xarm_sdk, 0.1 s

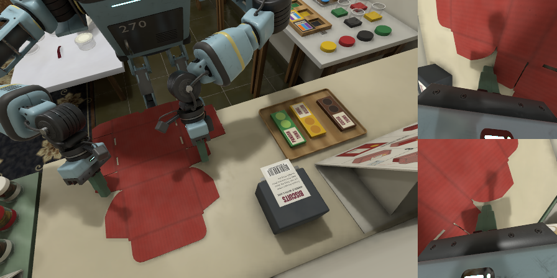R 628 -254 31, 50 0 -87, 76 -47 44, 0. L 624 29 24, 50 0 -86, -86 0 -50, 0. Base. Camera 913 -13 568, -53 11 -84, 33 94 -8
right.set_servo_cartesian([628.2, -253.8, 30.5, 153.2, -13.6, 65.1])
right.set_gripper_position(0)
left.set_servo_cartesian([623.9, 28.9, 24.5, -149.7, -0.2, -90.2])
left.set_gripper_position(0)
base.move(0.0, 0.0, 0.0)

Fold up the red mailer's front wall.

right.set_servo_cartesian([610.1, -236.3, 43.0, 159.2, -13.7, 62.7])
right.set_gripper_position(309)
left.set_servo_cartesian([586.5, 17.6, 36.5, -150.0, -0.2, -90.0])
left.set_gripper_position(3)
base.move(0.2, 0.0, 0.0)
